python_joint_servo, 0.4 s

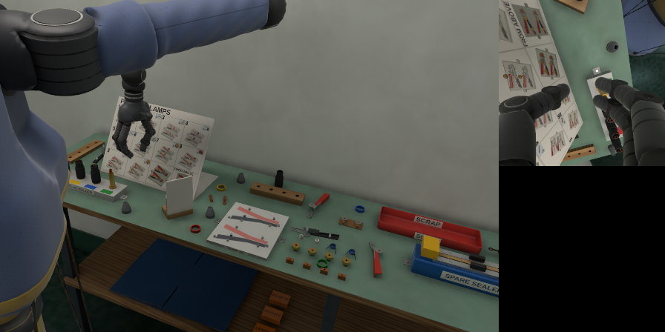R joints 99 54 -118 125 -68 -5 30, 584 -294 183, -2 5 -100, -61 79 5, 37, tips 0 -30 177, 15 29 178, -15 29 178. Torso joints 843. Base. Camera -735 -442 863, 85 -16 -49, -16 -99 6
arm.servo_j([1.735, 0.950, -2.051, 2.175, -1.194, -0.080, 0.525])
arm.gripper.move(0.037)
arm.move_thumb(0.000, -0.030, 0.177)
arm.move_index(0.015, 0.029, 0.178)
arm.move_middle(-0.015, 0.029, 0.178)
torso.move(0.843)
base.move(0.000, 0.000, 0.000)

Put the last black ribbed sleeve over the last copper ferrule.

arm.servo_j([1.767, 1.216, -2.079, 2.182, -1.214, -0.088, 0.692])
arm.move_index(0.015, 0.030, 0.178)
